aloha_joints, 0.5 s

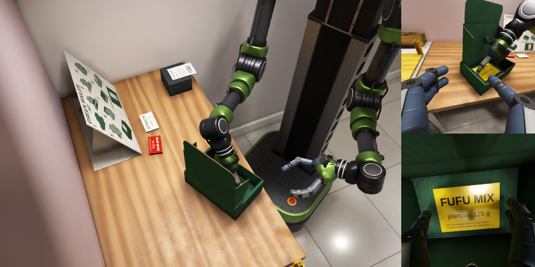R joints -16 15 84 36 -80 103, 574 -22 40, 14 0 -99, -2 -100 0, 126, tips 0 -77 144, 12 76 146, -12 76 146. L joints 28 -8 107 78 -111 17, 492 186 167, 73 -60 -32, -64 -77 1, 72, tips 0 45 145, 12 -44 147, -12 -44 147. Torso joints 658. Base. Camera 1113 364 1158, -46 -41 -79, -66 75 -1
[0.487, -0.136, 1.865, 1.366, -1.929, 0.301, 0.57, 0.000, 0.045, 0.145, 0.012, -0.044, 0.147, -0.012, -0.044, 0.147, -0.273, 0.263, 1.458, 0.634, -1.403, 1.803, 1.00, 0.000, -0.077, 0.144, 0.012, 0.076, 0.146, -0.012, 0.076, 0.146, 0.658, 0.000, 0.000, 0.000]

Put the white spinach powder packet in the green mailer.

[0.486, -0.136, 1.866, 1.366, -1.929, 0.302, 0.58, 0.000, 0.045, 0.145, 0.012, -0.044, 0.147, -0.012, -0.044, 0.147, -0.235, 0.202, 1.767, 0.634, -1.616, 1.928, 1.00, 0.000, -0.078, 0.144, 0.012, 0.077, 0.145, -0.012, 0.076, 0.146, 0.658, 0.000, 0.000, 0.000]
